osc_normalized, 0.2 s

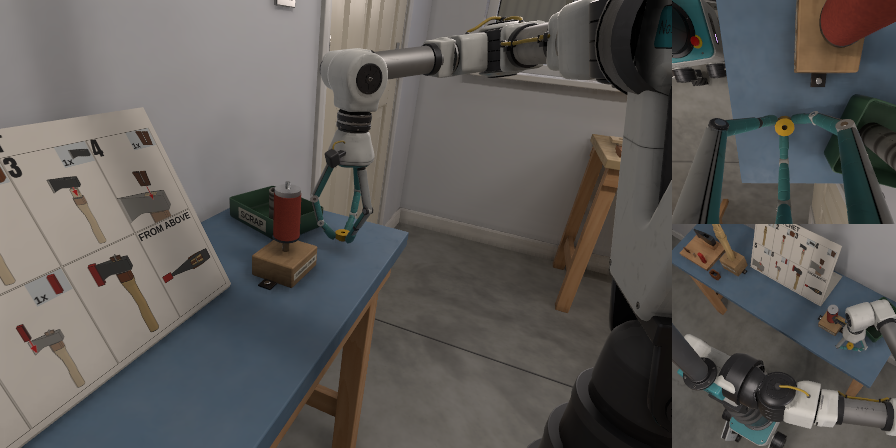R 412 -303 35, 0 0 -100, 79 -61 0, 24, tips 0 -18 198, 17 9 199, -17 10 199. Camera 246 391 392, 23 -87 -43, -95 -29 8

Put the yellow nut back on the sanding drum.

[0.026, 0.043, 0.258, 0.003, -0.002, 0.202, 0.89, 0.000, 0.000, 0.000, 0.000, 0.000, 0.000, 0.000, 0.000, 0.000]
